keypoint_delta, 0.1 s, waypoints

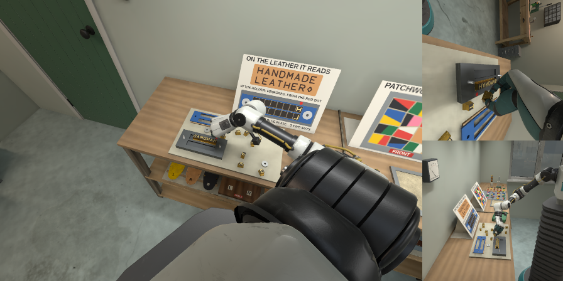R 27 651 501, -14 84 52, -92 9 -39, 6, tips 16 31 124, 16 59 125, 6 45 62, -10 43 56, -22 42 51. Base. Head -38 55. Camera 739, 0 82 57, 100 0 0

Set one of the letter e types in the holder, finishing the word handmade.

R480500509467501492482501488t502517495i502485494m500500500r500500500l501499500 B500500501 E501500
